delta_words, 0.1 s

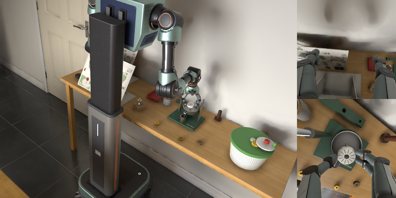R 372 955 1421, 13 99 9, 99 -13 -7, 43, tips 0 -31 146, 12 29 147, -12 29 147. L -28 700 1841, 28 87 41, 82 0 -57, 126, tips 0 75 145, 12 -74 147, -12 -74 147. Base. Camera 1862, 6 55 83, 100 -10 0

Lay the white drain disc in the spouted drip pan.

R right 10 down 20 away 15 tipnear 5 ccw 2 tipleft 6 close 4t500502500i500499500m500498500 L right 0 tipaway 0 B500500500
